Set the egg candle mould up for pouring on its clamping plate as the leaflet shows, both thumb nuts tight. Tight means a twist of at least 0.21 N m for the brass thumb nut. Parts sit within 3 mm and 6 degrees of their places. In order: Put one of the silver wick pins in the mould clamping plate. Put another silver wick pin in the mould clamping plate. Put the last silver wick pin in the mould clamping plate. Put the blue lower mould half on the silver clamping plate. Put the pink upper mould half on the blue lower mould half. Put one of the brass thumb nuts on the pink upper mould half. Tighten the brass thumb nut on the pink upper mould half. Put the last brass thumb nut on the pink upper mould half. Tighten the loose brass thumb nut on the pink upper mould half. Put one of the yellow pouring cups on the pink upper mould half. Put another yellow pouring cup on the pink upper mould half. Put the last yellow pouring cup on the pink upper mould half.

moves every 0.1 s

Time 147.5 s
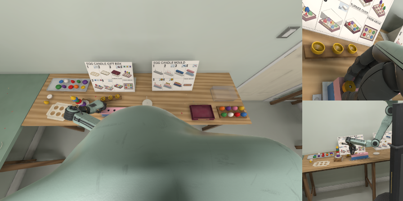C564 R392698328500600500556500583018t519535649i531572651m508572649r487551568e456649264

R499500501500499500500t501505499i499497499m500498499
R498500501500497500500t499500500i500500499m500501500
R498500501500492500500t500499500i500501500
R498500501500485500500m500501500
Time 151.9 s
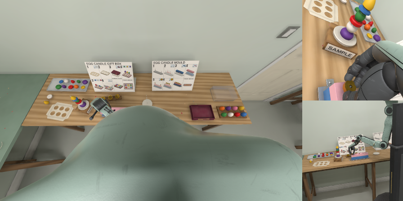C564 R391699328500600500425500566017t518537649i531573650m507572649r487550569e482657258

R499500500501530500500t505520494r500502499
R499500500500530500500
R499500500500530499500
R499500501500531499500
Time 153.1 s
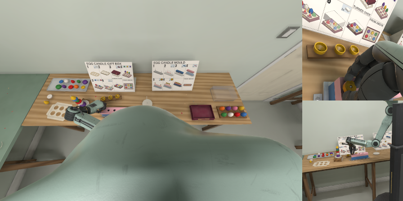C564 R391699328499600501554500584017t518537648i531573650m507572649r487552568e457650264

hold
hold
R500500500500500500500
hold
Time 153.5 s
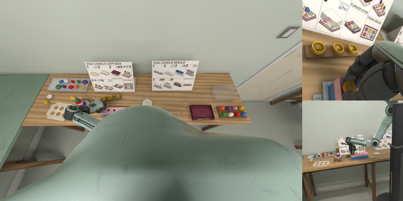C564 R391699328499600500556500583017t519537649i531573650m507572649r487552568e456649265

Rt507520494
hold
R500500500500500500500
hold
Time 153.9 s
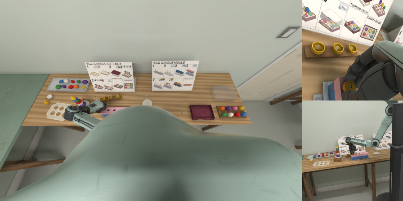C564 R392699328499600501556500583017t520537649i531573650m507572649r487552568e457649264

hold
hold
R499500501499499499500t504515496i498491498m500497499
R498500502499497499500t501505499i499497499m500499499
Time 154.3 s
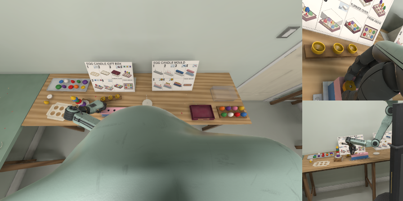C564 R391699328500600500555500583017t520537649i531573650m507572649r487552568e456649265

R499500502500491499500t500499500i500501500m500501500
R499500501500483500500
R499500501500473500500t501500500i500501500m500501500
R499501501500464500500t501500500i500501500m500501500
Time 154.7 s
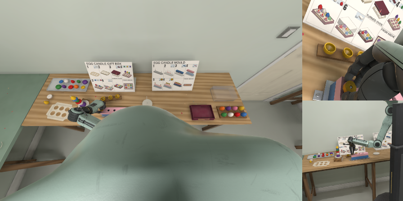C564 R391699328500600500526500597021t520534649i531574650m507573649r487552568e463652262

R500500500500461500500t501498500i500503500m500503500
R500500500500463500500t500494500i500508500m500508501r500498503
R500501500500465501500t499493499m501510500r500497507
R500501500500466501500m501507501r500497508
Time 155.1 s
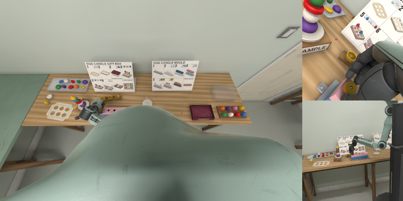C564 R391699328500600500470500595035t520528649i531582650m507582649r487549572e476656258

R501500500500469501500t499500500r500498507
R501500500500470501500r500499505
R501501500500471500500r500500504
R501501500500471500500t500501500
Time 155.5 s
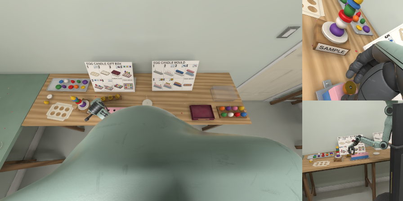C564 R391699328501600501430500572035t519529649i531583650m508584650r487548579e482657257

R500500500500471501500
R500500500499471501500
R501500500499470500500
R501501500499469500500
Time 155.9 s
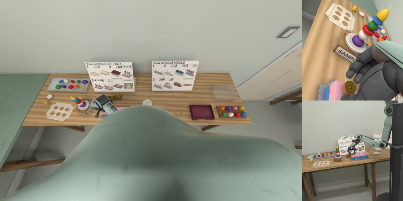C564 R391698328500600501406500533035t519529649i531583650m508583650r487548580e481657261

R500501500499469500500
R500500500500468500500
R500500500500465499500
R500501500499463499500
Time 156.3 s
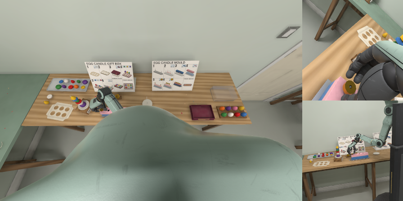C564 R391699328500600501402500482035t519529649i531583650m508583650r487548580e476654271

R500500500499461499500t500502500i500497500m500498500
R501500501499458499500t500505500i500494500m500495500
R500500500499456499500t500505500m500495500
R500499500499464499500t500505500i500494500m500495500
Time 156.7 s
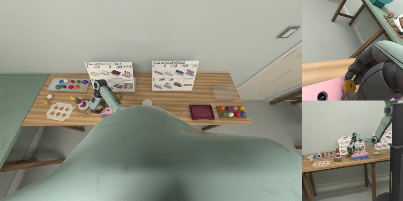C564 R391699328499600501431500428026t520533649i531577650m508579650r487548580e465646285

R500499499499475499500t500505500i500494500m500495500
R501500499499485499500i500494500m500495500
Rt500499500i499499500m500495500
R501500500500505499500i499500499m500494500
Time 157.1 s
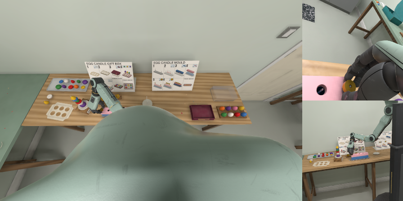C564 R391699328499600500445500417021t519534649i531575651m508573650r487548580e459641291

R501500500500514499500m500498500
R500500500500526500500t501509498i499493498m500498498r500500499
R501500500500538500500t501517496i499490498m500495497r500500497
R501500500500543500500t502523494i499487497m500491496r500500496
